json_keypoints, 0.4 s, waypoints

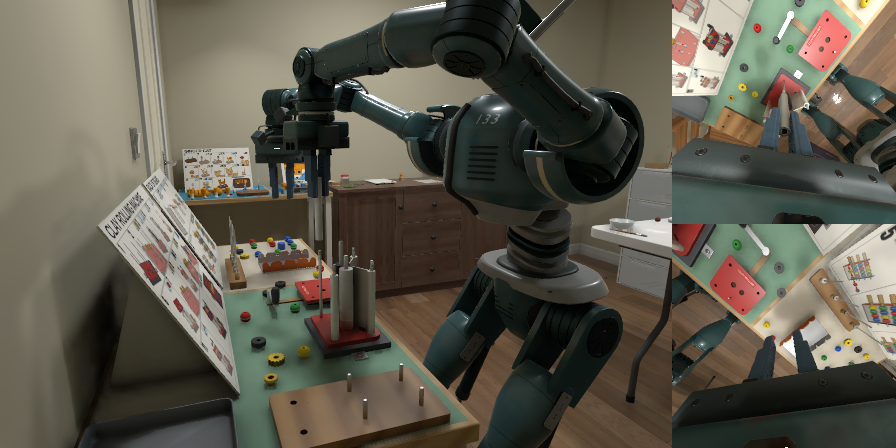R 455 -250 226, 0 0 -100, 87 -50 0, 26. L 438 15 267, 0 0 -100, -94 -35 0, 13. Base. Camera 633 746 372, -29 -93 -22, -95 30 -1
{"right": {"points": [455.7, -250.4, 345.8, 435.5, -238.9, 225.9, 475.1, -261.6, 225.7]}, "left": {"points": [438.2, 15.0, 387.0, 422.6, 9.5, 267.0, 453.5, 20.9, 267.0]}, "base": [0.0, 0.0, 0.000]}

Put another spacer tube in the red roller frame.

{"left": {"points": [439.3, 16.6, 298.4, 429.1, 12.7, 178.5, 447.9, 19.7, 178.3]}, "base": [-0.1, 0.0, 0.000]}
